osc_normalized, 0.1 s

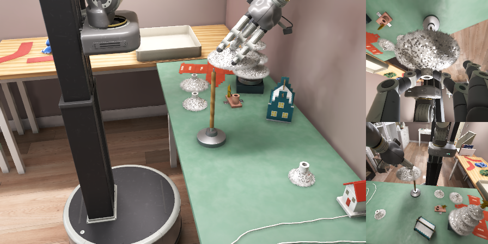R 474 -234 401, -52 31 -80, -50 -86 -1, 24, tips 0 -25 175, 30 95 176, 0 22 178, -30 105 172. Camera 147 -1252 793, 12 83 -55, 99 -15 -2

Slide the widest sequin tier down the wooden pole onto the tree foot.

[-0.077, 0.024, 0.002, 0.007, -0.009, 0.177, 0.87, 0.000, 0.000, 0.000, 0.000, 0.000, 0.000, 0.000, 0.000, 0.000, 0.000, 0.000, 0.000]
